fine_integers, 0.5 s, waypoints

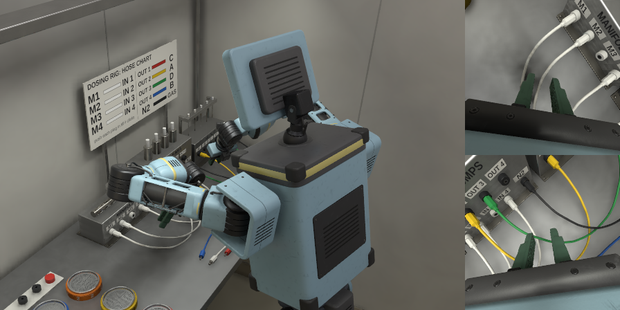R 531 -139 151, 50 -12 -86, -22 -98 1, 27. L 419 214 99, 25 43 -87, 87 -49 1, 27. Base. Camera -715 1054 1218, 60 -62 -51, -70 -71 4
53105,-13948,15112,29464,-3176,8069,2705,41878,21353,9887,-24281,-14147,-6565,2719,0,0,0

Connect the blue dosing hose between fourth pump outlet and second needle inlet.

50663,-33442,11120,26340,-10827,7137,2705,33568,16551,8407,-18529,-19869,-4951,2719,-1,-2,-1
